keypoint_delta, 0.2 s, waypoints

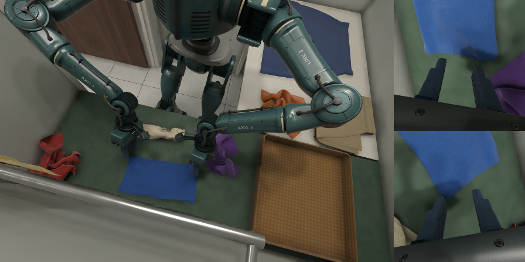R -222 674 170, -13 86 -49, -41 -49 -77, 36. L 35 677 108, -12 87 -47, 41 48 78, 36. Base. Camera 1530, 4 93 36, 100 -5 0

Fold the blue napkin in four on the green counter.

R511495495507502506490501505 L492494485507502506490501505 B500500500
